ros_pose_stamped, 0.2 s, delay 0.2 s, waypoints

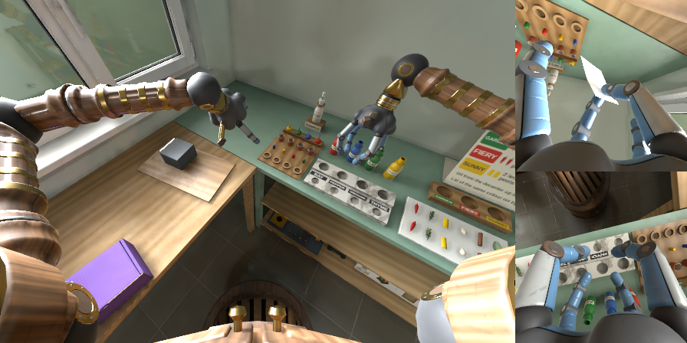R 590 -349 1045, -23 26 -94, 97 -3 -24, 62, tips 0 -41 179, 41 0 179, 0 41 179, -41 0 179. L 729 72 1099, 64 -20 -75, -37 77 -52, 0, tips 0 14 177, 116 0 177, 0 -1 175, -115 0 177. Base. Head 0 52. Camera 112 -2 1555, 61 0 -79, 0 -100 0
right_pose: {position: {x: 0.5897, y: -0.3487, z: 1.0447}, orientation: {x: -0.718, y: -0.674, z: -0.004, w: 0.174}}
right_gripper: {position: 0.0622}
right_thumb: {thumb_x: 0.0000, thumb_y: -0.0412, thumb_z: 0.1792}
right_index: {index_x: 0.0408, index_y: -0.0002, index_z: 0.1789}
right_middle: {middle_x: 0.0003, middle_y: 0.0406, middle_z: 0.1790}
right_ring: {ring_x: -0.0411, ring_y: -0.0003, ring_z: 0.1786}
left_pose: {position: {x: 0.7290, y: 0.0716, z: 1.0986}, orientation: {x: -0.274, y: 0.893, z: -0.201, w: 0.294}}
left_gripper: {position: 0.0000}
left_thumb: {thumb_x: 0.0000, thumb_y: 0.0142, thumb_z: 0.1773}
left_index: {index_x: 0.1155, index_y: 0.0000, index_z: 0.1774}
left_middle: {middle_x: -0.0004, middle_y: -0.0012, middle_z: 0.1753}
left_ring: {ring_x: -0.1152, ring_y: -0.0001, ring_z: 0.1767}
base: {forward: 0.0000, left: 0.0000, turn_left: 0.000}
head: {pan: -0.001, tilt: 0.907}

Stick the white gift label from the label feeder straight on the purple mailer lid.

right_pose: {position: {x: 0.5897, y: -0.3486, z: 1.0454}, orientation: {x: -0.715, y: -0.677, z: -0.006, w: 0.174}}
right_gripper: {position: 0.0624}
right_thumb: {thumb_x: 0.0000, thumb_y: -0.0410, thumb_z: 0.1792}
right_index: {index_x: 0.0411, index_y: -0.0003, index_z: 0.1790}
right_middle: {middle_x: 0.0001, middle_y: 0.0413, middle_z: 0.1784}
right_ring: {ring_x: -0.0410, ring_y: -0.0002, ring_z: 0.1789}
left_pose: {position: {x: 0.7127, y: -0.0356, z: 1.0929}, orientation: {x: -0.373, y: 0.858, z: -0.155, w: 0.318}}
left_thumb: {thumb_x: 0.0000, thumb_y: 0.0077, thumb_z: 0.1730}
left_index: {index_x: 0.1163, index_y: 0.0000, index_z: 0.1765}
left_middle: {middle_x: 0.0006, middle_y: 0.0088, middle_z: 0.1683}
left_ring: {ring_x: -0.1153, ring_y: -0.0001, ring_z: 0.1767}
base: {forward: 0.0001, left: -0.0002, turn_left: -0.001}
head: {pan: -0.003, tilt: 0.907}
